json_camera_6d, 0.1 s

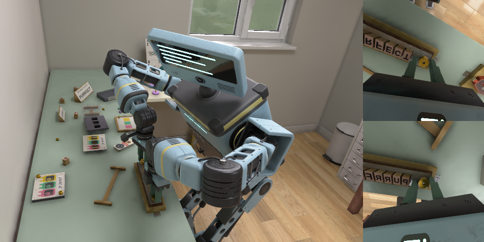R -161 167 1225, -9 87 49, -66 -42 62, 31. L -95 271 1046, -10 87 48, 50 46 -73, 31. Base. Camera 803, 10 -87 -48
{"right": {"position": [-0.161, 0.167, 1.225], "rotation": [-0.748, 0.263, -0.609, -0.657, -0.422, 0.624], "gripper": 0.031}, "left": {"position": [-0.095, 0.271, 1.046], "rotation": [0.862, -0.168, 0.477, 0.497, 0.462, -0.735], "gripper": 0.031}, "base": [0.000, 0.000, 0.000]}

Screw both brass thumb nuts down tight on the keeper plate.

{"right": {"position": [-0.161, 0.168, 1.225], "rotation": [-0.329, 0.437, -0.837, -0.939, -0.242, 0.243], "gripper": 0.031}, "left": {"position": [-0.095, 0.272, 1.046], "rotation": [0.503, -0.376, 0.778, 0.859, 0.317, -0.402], "gripper": 0.031}, "base": [0.000, 0.000, 0.000]}
